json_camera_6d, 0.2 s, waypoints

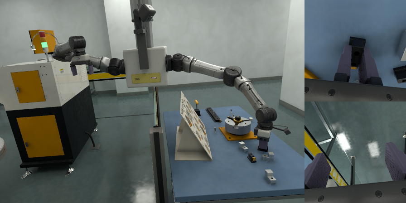R -413 -172 1215, 9 95 30, -99 4 16, 94. L 592 234 1086, 8 95 30, -55 29 -78, 16. Base. Camera 628, -9 -95 -30
{"right": {"position": [-0.413, -0.172, 1.215], "rotation": [-0.142, 0.310, -0.940, -0.986, 0.038, 0.161], "gripper": 0.094}, "left": {"position": [0.592, 0.234, 1.086], "rotation": [0.830, 0.101, -0.548, -0.551, 0.295, -0.781], "gripper": 0.016}, "base": [0.000, 0.000, 0.000]}

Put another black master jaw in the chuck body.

{"right": {"position": [-0.413, -0.172, 1.215], "rotation": [-0.142, 0.310, -0.940, -0.986, 0.038, 0.162], "gripper": 0.094}, "left": {"position": [0.591, 0.212, 1.079], "rotation": [0.828, 0.102, -0.551, -0.555, 0.294, -0.779], "gripper": 0.000}, "base": [0.000, 0.000, 0.000]}
